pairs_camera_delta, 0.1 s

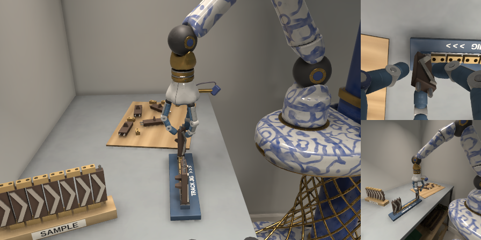R 8 27 916, 1 90 43, -43 39 -82, 33, tips 0 -25 146, 20 12 146, -21 12 146. Base. Camera 1375, -1 -90 -43

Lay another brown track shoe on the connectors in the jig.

position x=+0 y=+1 z=+1 rotation rx=-0.4 ry=+2.8 rz=+1.3 grip=-3 thumb thumb_x=+0 thumb_y=+3 thumb_z=+1 index index_x=-2 index_y=-2 index_z=+1 middle middle_x=+3 middle_y=-2 middle_z=+1 | base forward=+0 left=+0 turn_left=+0.0
